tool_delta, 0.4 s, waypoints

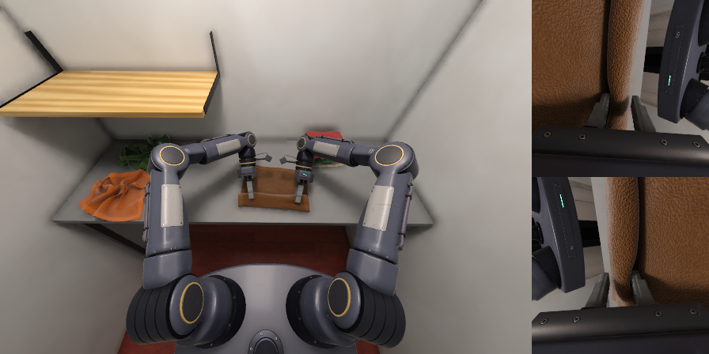R 130 633 378, -17 69 -71, 3 72 69, 32. L -59 633 397, 11 69 -72, -3 -72 -70, 32. Base. Head 0 52. Camera 1467, 0 79 61, 100 0 0

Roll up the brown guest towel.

R504505484483500498503 L502495483516500502503 B500500500 E501499
